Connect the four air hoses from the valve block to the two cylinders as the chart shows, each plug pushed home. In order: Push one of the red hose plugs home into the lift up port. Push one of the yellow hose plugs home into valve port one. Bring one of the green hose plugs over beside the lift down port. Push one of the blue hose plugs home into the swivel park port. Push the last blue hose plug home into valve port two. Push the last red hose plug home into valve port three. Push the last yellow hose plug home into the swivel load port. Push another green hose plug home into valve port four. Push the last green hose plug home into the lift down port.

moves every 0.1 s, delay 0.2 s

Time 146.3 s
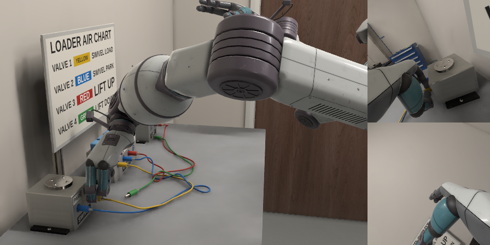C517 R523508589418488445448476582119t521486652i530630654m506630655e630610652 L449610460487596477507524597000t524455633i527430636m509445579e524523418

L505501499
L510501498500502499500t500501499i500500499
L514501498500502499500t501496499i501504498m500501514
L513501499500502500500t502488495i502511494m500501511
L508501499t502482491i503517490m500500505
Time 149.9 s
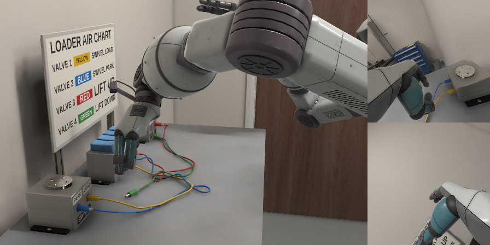C517 R523508589418488445448476582119t521486652i530630654m506630655e630610652 L464593463482597482503519598009t524462633i526421635m508445593e531511409

L504501509511491513500
L504502509512491512500
L503503509512491512500
L503503509512490510500
L503504511511487507500
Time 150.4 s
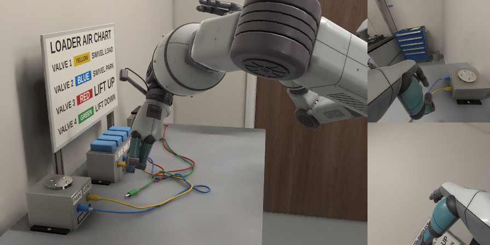C517 R523508589418488445448476582119t521486652i530630654m506630655e630610652 L466593469462592497485497599009t524462633i526421635m508445593e533512404

L503505514511486504500
L502508516511485501500
L501508516511485498500
L501509516510485495500e493508510
L501508516507486492500
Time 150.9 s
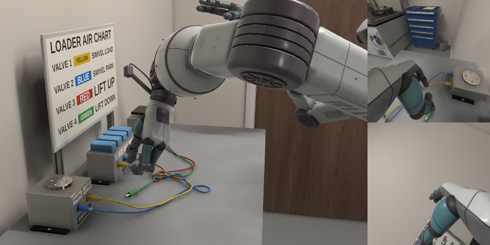C517 R523508589417488445448476582119t521486652i530630654m506630655e630610652 L467595475450587504464475590009t524462633i526421635m508445593e531516403

L500507515503488488500
L499507513500491485500
L497507511498492483500
L497508511497492483500
L498508512496491483500e489512537
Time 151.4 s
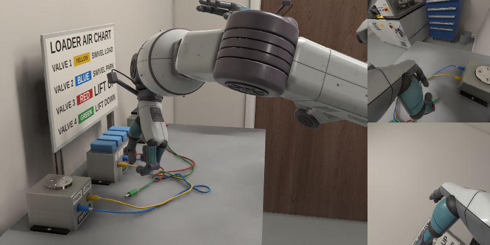C517 R523508589417488445449477582119t521486652i530630654m506630655e630610652 L468599483464593502440475576009t524462633i526421635m508445593e526521412

L499509513496490485500e492505541
L500510514497489489500e494505536
L500510514498489494500
L500506508499493497500
hold
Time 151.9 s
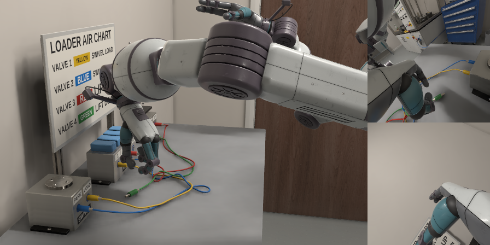C517 R523508589417488445449477582119t521486652i530630654m506630655e630610652 L469604489492599493424499565009t524462633i526421635m508445593e521526431

hold
L501500500
hold
hold
hold
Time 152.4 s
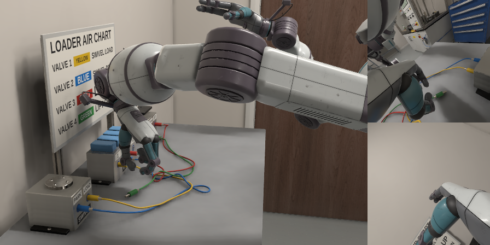C517 R523508589417488445448476582119t521486652i530630654m506630655e630610652 L469606491495600491420501560009t524462633i526421635m508445593e520528434

hold
L496508495
L492516491501501500500
L491522490
L493521493500501500500
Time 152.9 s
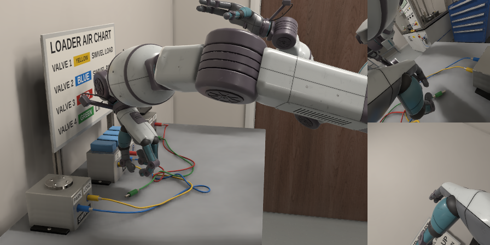C517 R524508589418488445448476582119t521486652i530630654m506630655e630610652 L468608490495600492420501560009t524462633i526421635m508445593e520529434

L498519497500501500500
L500515499
L500511500
L500510500
L500509500
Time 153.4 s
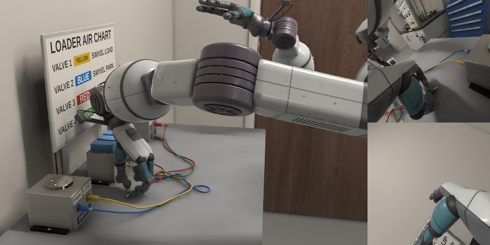C517 R523508589417488445448476582119t521486652i530630654m506630655e630610652 L466617487495600492421501561009t524462633i526421635m508445593e518535433

L500507500
L500504500
hold
hold
hold
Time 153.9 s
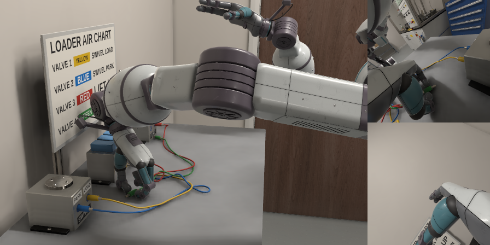C517 R524508589418488445448476582119t521486652i530630654m506630655e630610652 L466620487495600492421501561009t524462633i526421635m508445593e518537433

Lt500497500i500503500
Lt500495500i500504500
Li500504500
Li500504501
Lt500498501i500504501
Li501504501
Lt500497500i501505500
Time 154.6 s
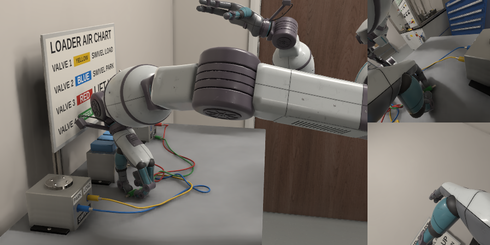C517 R524508589418488445448476582119t521486652i530630654m506630655e630610652 L466620487495600492421501561002t524458633i527425635m508446593e518537433

Lt500500499i500501499
Lt500498498i500503498m500500497
Lt501495497i501505497m501501496
L500499500
L500495500t501494498i501505498m500500496
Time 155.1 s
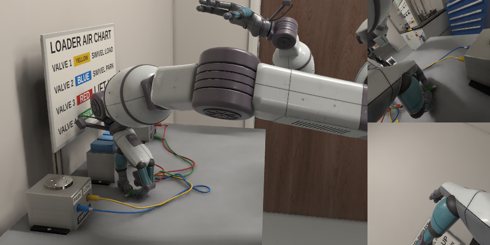C517 R523508589418488445448476582119t521486652i530630654m506630655e630610652 L466620487495600492421501561000t524457632i527428634m508445592e518537433

L500490500m500500496
L500486500m500500496e502491500
L500483500i501505498m500500496e503488501
L500482500m500500496
L500483500
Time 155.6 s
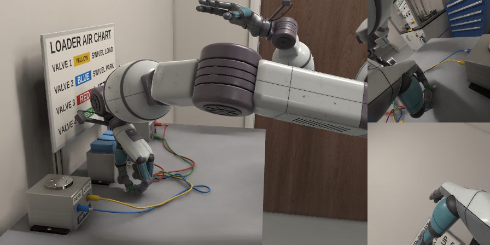C517 R523508589418488445448476582119t521486652i530630654m506630655e630610652 L466616487495600493421501561000t524456632i527428634m509446585e518535432

L499483500t501494498m500500496
L500489500
L500495500
Li500506498m500498498
hold
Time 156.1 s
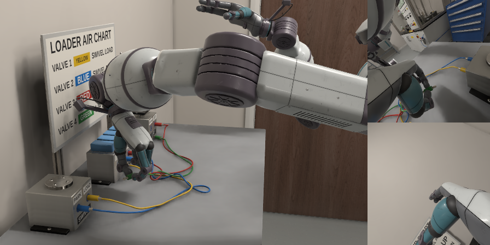C517 R523508589418488445448476582119t521486652i530630654m506630655e630610652 L466608487495600493421501561000t524456632i528428635m509446580e520530432

L500500500
hold
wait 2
L504493508500504502500t501492496i501508496m500500501
L508486517501509504500t502486493i503514492m500501502
L511482522502512508500t503481490i504518489
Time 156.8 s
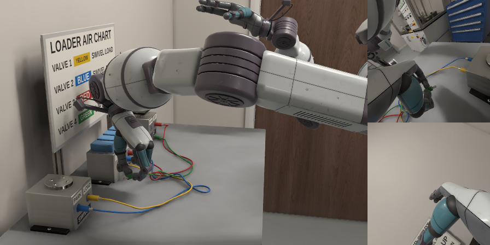C517 R523508589417488445448476582119t521486652i530630654m506630655e630610652 L466608487495600492421501561000t524456633i527429635m509444578e520530432

L512484522503512511500m500501500
L512487520505511514500t503480490m500500499
L511490518506510514500m500499499
L511493518506510515500e509480488
L512494521505512514500t504481490i504518489
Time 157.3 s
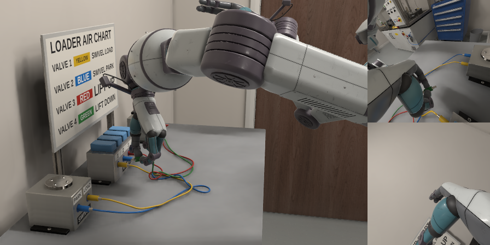C517 R523508589418488445448476582119t521486652i530630654m506630655e630610652 L471601499476597500436484575000t524455632i527430635m509445579e523521431

L514497526502514510500
L514499530498516506500
L514502532495517504500
L513504531494517502500e501494529
L511505528492516498500e501496532
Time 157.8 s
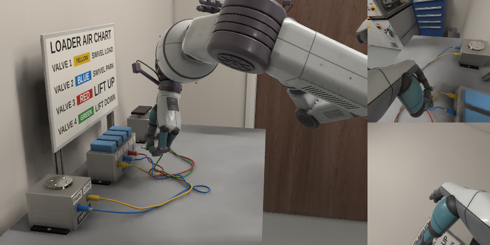C517 R523508589417488445448476582119t521486652i530630654m506630655e630610652 L476598512460591512461472588000t524454632i527429635m509444579e526514431

L509505525490515495500
L507505522488513493500
L505505520487511492500
L503505519487510491500
L503505519487509490500
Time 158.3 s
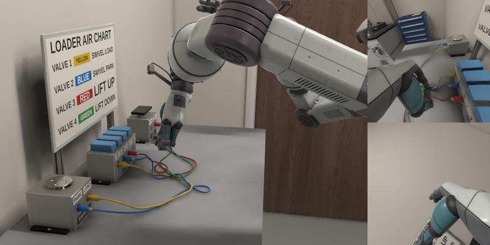C517 R523508589417488445449476582119t521486652i530630654m506630655e630610652 L482601525469595505485490598000t524454632i527429635m509444579e526513448

L502506520486509491500
L500508522486509491500
L493512522487510493500e502522540
L485515519489510495500e499529533
L477515514493508497500e498528523
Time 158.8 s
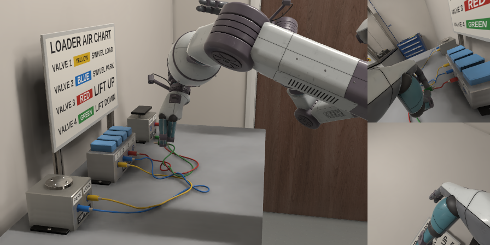C517 R523508589417488445449477582119t521486652i530630654m506630655e630610652 L483604535485598485502515599000t524454632i527429635m509444579e527519469

L472513508e497525515
L473508505500502501500e498518509
L479504503
L488500502
hold
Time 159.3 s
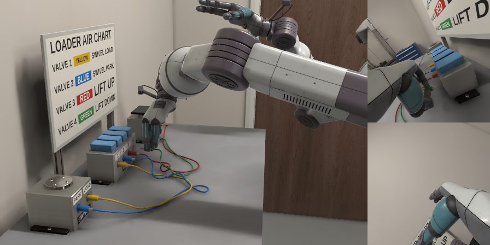C517 R523508589417488445448477582119t521486652i530630654m506630655e630610652 L471611540489597478513524596000t524454632i527429635m509444579e526532481

hold
L500500500500500501500
hold
L500500500
hold
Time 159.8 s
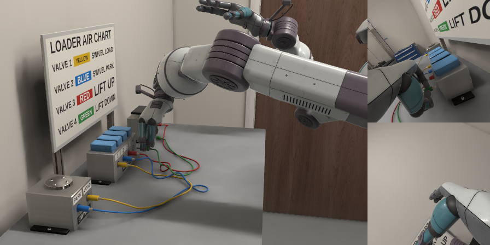C517 R523508589417488445448476582119t521486652i530630654m506630655e630610652 L469610541487597478513524596000t524454632i527429635m509444579e526533482

hold
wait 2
L498500500
L496500500
L496500500
L496500500
